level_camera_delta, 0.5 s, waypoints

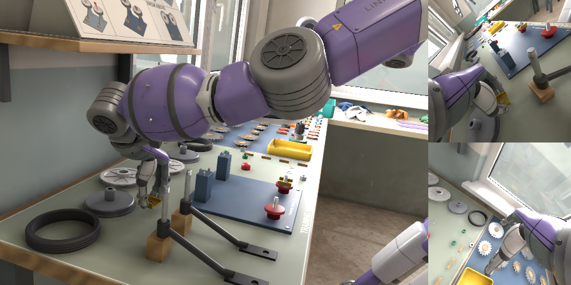R 186 115 1170, 0 100 0, -94 0 33, 96, tips 15 -12 123, 21 106 124, 4 106 125, -13 107 122. L -98 312 647, 0 100 0, -40 0 -92, 29, tips 15 -23 124, 24 -67 125, 6 -67 125, -10 -41 59. Base. Camera 349, 3 27 96, 99 -10 0

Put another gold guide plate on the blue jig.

L513488501500500500485t501483496i499509498m500508497r500499498 B500500500
